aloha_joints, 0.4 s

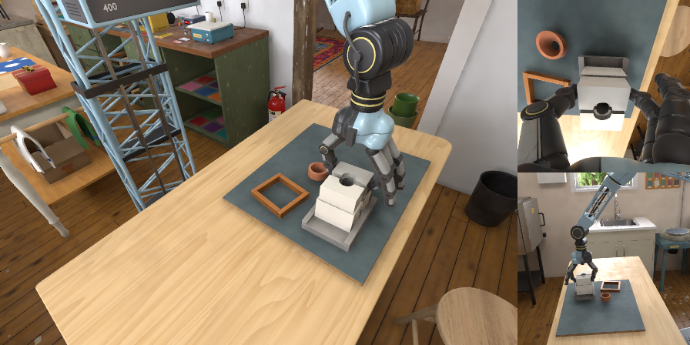R joints -17 67 -17 79 28 37 -17, 834 96 125, 1 1 -100, 100 9 2, 75, tips 0 -51 176, 30 95 176, 0 47 178, -30 94 176. Torso joints 809. Base. Camera 1015 -380 550, -55 53 -65, 73 68 -6
[-0.302, 1.175, -0.295, 1.375, 0.481, 0.646, -0.298, 0.49, 0.000, -0.051, 0.176, 0.030, 0.095, 0.176, 0.000, 0.047, 0.178, -0.030, 0.094, 0.176, 0.809, 0.000, 0.000, 0.000]

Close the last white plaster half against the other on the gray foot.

[-0.291, 1.177, -0.292, 1.376, 0.480, 0.642, -0.307, 0.39, 0.000, -0.018, 0.169, 0.030, 0.095, 0.176, 0.000, -0.001, 0.163, -0.030, 0.094, 0.176, 0.809, 0.000, 0.000, 0.000]
